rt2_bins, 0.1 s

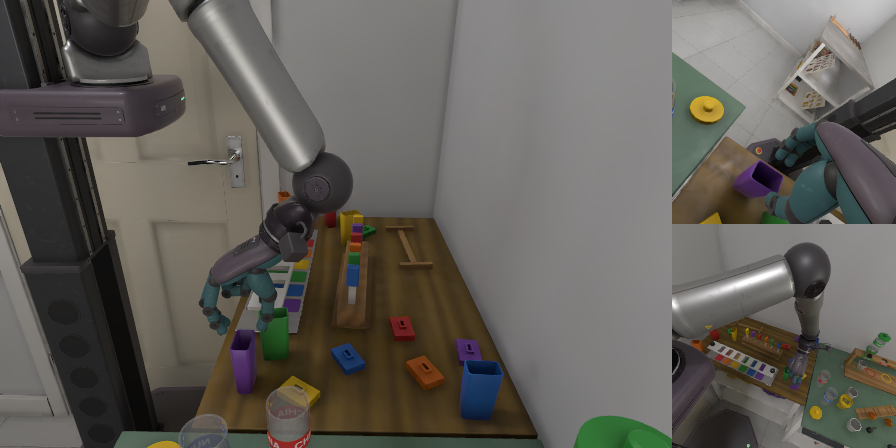R 330 -348 111, -1 0 -100, -100 5 1, 39, tips 14 20 124, 24 74 125, 7 74 126, -10 41 65, -22 39 59. Camera 438 -843 493, 4 91 -42, 100 -4 1

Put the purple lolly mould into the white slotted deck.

0 128 127 128 128 127 127 151 128 128 128 128 128 128 128 128 128 128 128 128 128 128 128
